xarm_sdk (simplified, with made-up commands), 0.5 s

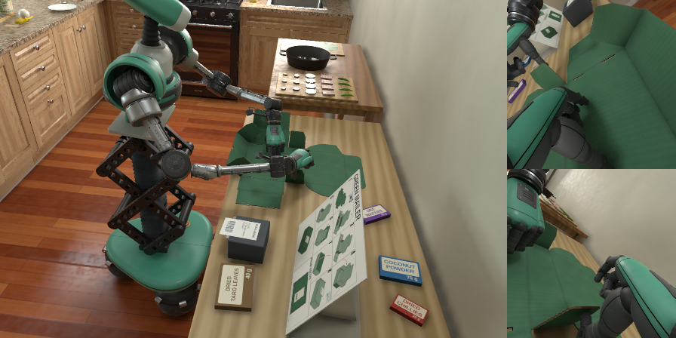R 621 -131 75, 30 44 -85, 46 71 53, 34, tips 15 13 109, 15 80 110, 6 44 74, -10 40 66, -21 39 59. L 495 17 12, 1 0 -100, -19 98 0, 72, tips 15 12 123, 15 -106 124, 6 -43 74, -10 -40 66, -21 -39 59. Base. Camera 519 -1400 935, -5 82 -57, 99 10 5
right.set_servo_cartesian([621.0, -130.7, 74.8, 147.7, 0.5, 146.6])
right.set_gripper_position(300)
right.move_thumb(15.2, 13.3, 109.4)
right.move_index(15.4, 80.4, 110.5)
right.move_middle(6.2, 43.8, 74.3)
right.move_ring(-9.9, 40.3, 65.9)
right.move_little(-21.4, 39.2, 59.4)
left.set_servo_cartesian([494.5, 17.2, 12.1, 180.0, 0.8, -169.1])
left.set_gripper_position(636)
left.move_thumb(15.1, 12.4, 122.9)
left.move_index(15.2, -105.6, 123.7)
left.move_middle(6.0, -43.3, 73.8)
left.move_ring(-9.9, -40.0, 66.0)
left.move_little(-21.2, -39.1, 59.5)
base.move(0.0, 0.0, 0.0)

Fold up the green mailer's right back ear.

right.set_servo_cartesian([625.4, -58.2, 44.2, 147.8, 0.4, 146.6])
right.set_gripper_position(299)
right.move_thumb(17.4, 13.3, 109.4)
right.move_index(14.8, 80.3, 110.2)
right.move_ring(-9.9, 40.2, 66.3)
right.move_little(-21.2, 39.1, 59.8)
left.set_servo_cartesian([494.3, 18.7, -3.3, 179.5, 0.2, -169.2])
left.set_gripper_position(506)
left.move_thumb(13.1, -2.6, 125.8)
left.move_index(16.0, -100.2, 125.7)
left.move_middle(6.0, -43.2, 73.9)
left.move_ring(-10.0, -39.6, 65.6)
left.move_little(-20.9, -39.1, 59.5)
base.move(0.0, 0.1, 0.0)
